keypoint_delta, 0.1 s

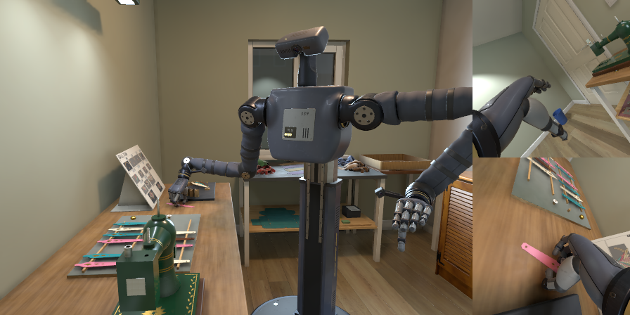R -275 463 1419, 1 100 1, -40 1 -92, 19, tips 17 23 107, 17 70 107, 7 44 74, -10 40 66, -21 39 60. L 394 306 690, -43 70 -57, 42 72 56, 96, tips 15 12 123, 21 -106 124, 4 -106 125, -13 -107 122, -28 -104 102. Base. Camera 459, 0 16 99, 100 1 0

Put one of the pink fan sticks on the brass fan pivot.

R501502500501500505498501497t500500500i500501500m500500500r500500500l500500500 L500500500
